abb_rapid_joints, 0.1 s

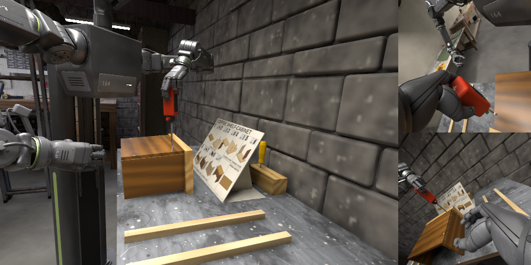R joints -52 109 -12 105 22 62 110, 283 -279 248, -47 85 -22, 88 45 -13, 30, tips 12 18 104, 18 61 105, 3 61 106, -10 62 102, -23 63 92. L joints 94 46 -86 131 103 -59 -12, 336 33 376, -1 4 -100, 10 99 4, 36, tips 12 -16 104, 20 -66 105, 6 -64 105, -9 -36 47, -18 -35 42. Torso joints 841. Base. Camera 740 -671 406, -37 91 -19, 92 39 5
T_ROB_R: MoveAbsJ [-51.5,108.6,-12.1,105.4,21.5,62.1,110.5], vmax, fine, tool0;
T_ROB_R: g_MoveTo 29.7;
T_ROB_R: Set_thumb [12.4,18.3,104.5];
T_ROB_R: Set_index [17.8,60.5,105.3];
T_ROB_R: Set_middle [3.2,60.6,105.6];
T_ROB_R: Set_ring [-10.5,61.6,102.1];
T_ROB_R: Set_little [-23.0,63.2,91.7];
T_ROB_L: MoveAbsJ [93.7,45.8,-86.2,131.0,103.5,-59.1,-11.6], vmax, fine, tool0;
T_ROB_L: g_MoveTo 36.5;
T_ROB_L: Set_thumb [12.3,-16.3,104.2];
T_ROB_L: Set_index [20.0,-66.4,104.9];
T_ROB_L: Set_middle [5.6,-64.3,105.2];
T_ROB_L: Set_ring [-8.9,-36.0,47.0];
T_ROB_L: Set_little [-18.2,-34.7,42.5];
Set_torso [840.9];
Set_base [0.0,0.0,0.0];

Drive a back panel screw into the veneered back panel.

T_ROB_R: Set_thumb [12.5,18.2,104.5];
T_ROB_R: Set_index [17.4,61.2,105.6];
T_ROB_R: Set_middle [3.4,61.3,105.7];
T_ROB_R: Set_ring [-10.5,61.5,102.2];
T_ROB_L: MoveAbsJ [93.8,45.9,-86.3,131.4,102.7,-59.0,-11.2], vmax, fine, tool0;
T_ROB_L: g_MoveTo 21.6;
T_ROB_L: Set_thumb [15.2,-49.2,92.2];
T_ROB_L: Set_index [18.5,-50.4,101.5];
T_ROB_L: Set_middle [4.4,-47.4,99.8];
T_ROB_L: Set_ring [-9.0,-36.2,46.7];
T_ROB_L: Set_little [-17.8,-34.7,42.6];
